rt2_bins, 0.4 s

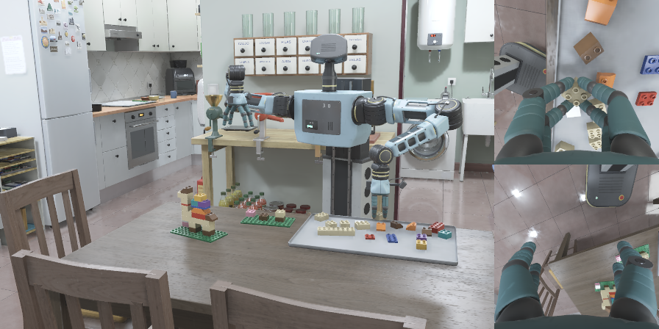R 292 -318 334, 0 0 -100, 0 100 0, 112, tips 19 -66 131, 19 66 131, -19 66 131, -19 -66 131. L 283 369 46, 0 0 -100, 87 49 0, 3, tips 20 8 129, 19 -11 130, -19 -11 130, -19 10 130. Camera 1879 1183 609, -72 -66 -21, -67 74 -2

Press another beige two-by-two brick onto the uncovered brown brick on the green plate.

0 128 128 128 128 128 128 0 128 128 128 128 128 128 128 128 128 128 128 128 164 68 156 128 128 87 255 128 128 128 128 128 128 128 128 128 128 128 128
